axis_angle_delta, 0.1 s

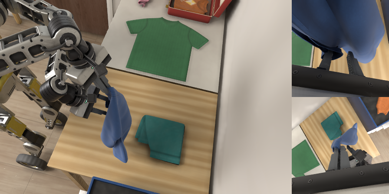R 575 -105 1253, 38 0 -93, -31 -94 -13, 3. L 562 -83 1086, 63 28 -72, -17 -86 -48, 36. Base. Camera 729 -440 1836, -5 50 -86, 97 23 8

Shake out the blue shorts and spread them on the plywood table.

right position: 0.0 0.0 0.0; rotation: 0.41 -0.91 -0.10 0.1; gripper: 0.0
left position: 0.0 0.0 -0.2; gripper: 2.6
base: 0.0 0.0 0.0
